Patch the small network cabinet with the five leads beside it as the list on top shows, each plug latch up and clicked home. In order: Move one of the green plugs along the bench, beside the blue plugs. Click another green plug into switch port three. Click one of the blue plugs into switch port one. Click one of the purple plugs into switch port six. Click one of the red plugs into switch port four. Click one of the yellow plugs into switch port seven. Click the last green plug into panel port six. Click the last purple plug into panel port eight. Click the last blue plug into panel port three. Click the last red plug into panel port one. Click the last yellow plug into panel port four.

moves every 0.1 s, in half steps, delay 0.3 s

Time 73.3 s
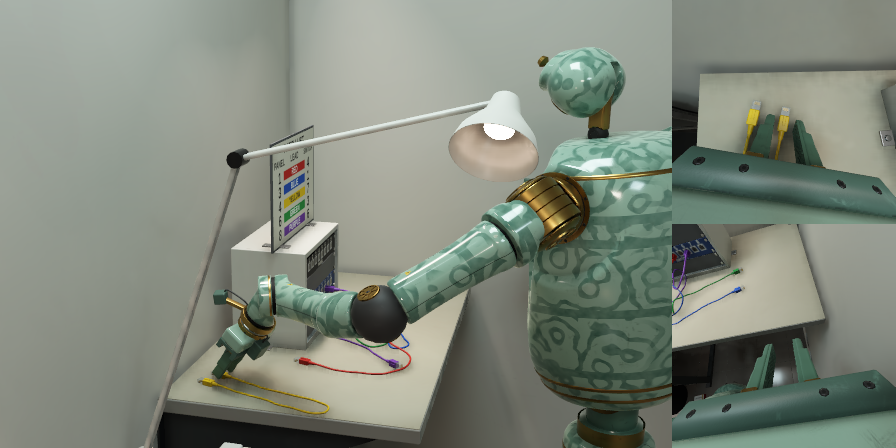C514 R607641770431571514520500598025e709568754 L446673647450582528549500587027e521616578

L503500499500500500473
hold
hold
hold
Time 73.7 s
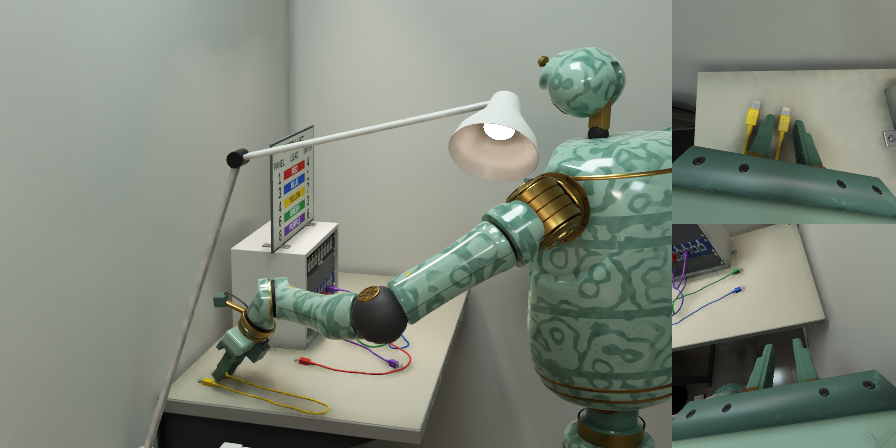C514 R607641770431571514520500598025e709568754 L446673647450582528549500587025e521617578

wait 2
L500492500
L500482500
L509468503
L523458508500498500500
L542454514500496500500
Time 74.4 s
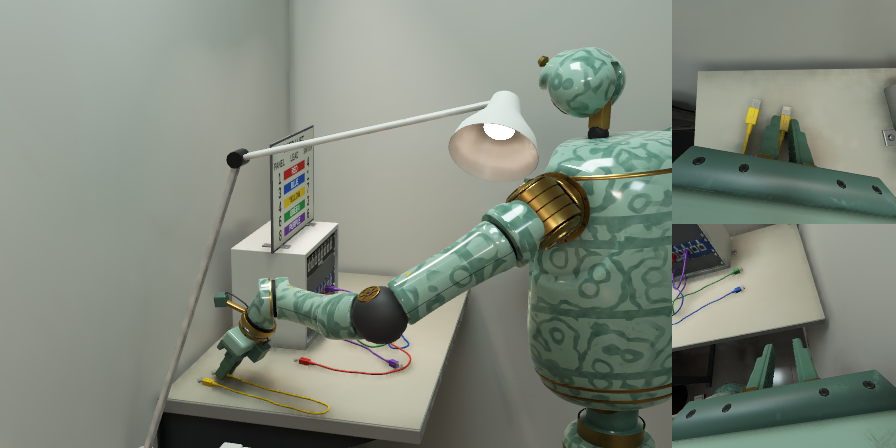C514 R607641770431571514520500598025e709568754 L446672647450582528549500587013e520616578

L558454522500496500500
L571458528500494500500
L582462532501494498500
L588462532501494498500
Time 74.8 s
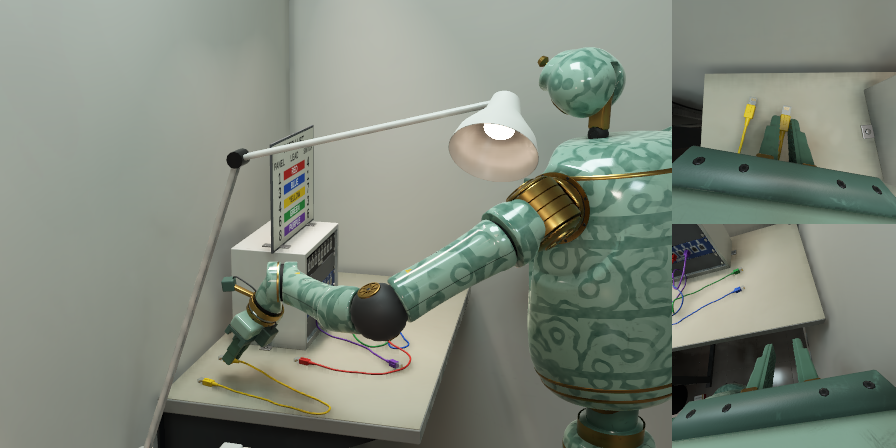C514 R607641770431571514520500598025e709568754 L453663650449582527547500588013e520614574

L588464532498492499500
L586464533498492499500
L585464537500494500500e499516535
L578468545501494498500
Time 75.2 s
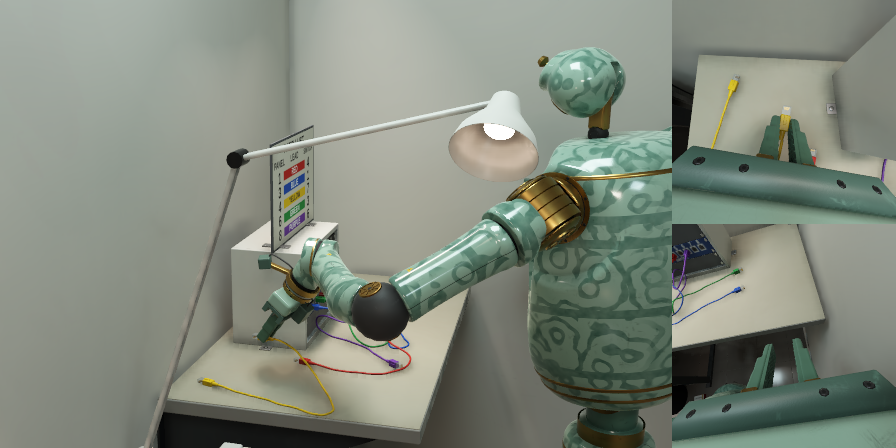C514 R607641770431571514520500598025e709568754 L471654657448582525543500590013e520614574

L568474555501492498500
L555482569500492500500
L540490581500492500500
L533494589500490500500
